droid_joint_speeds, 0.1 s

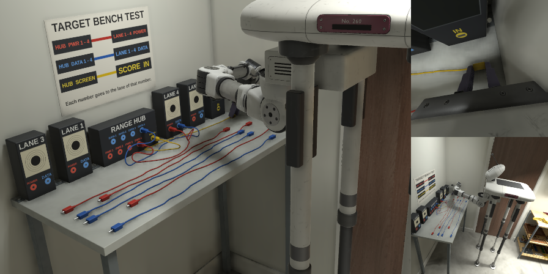R joints 12 94 98 72 -70 -81 -86, 756 -467 872, 44 -2 -90, -1 -100 1, 27. Torso joints 610. Base. Camera -333 999 1450, 61 -71 -35, -77 -63 -7

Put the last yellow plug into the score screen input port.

[0.00, 0.00, 0.00, 0.00, 0.00, 0.00, 0.00, 0.66, 0.000, 0.000, 0.000, 0.00]
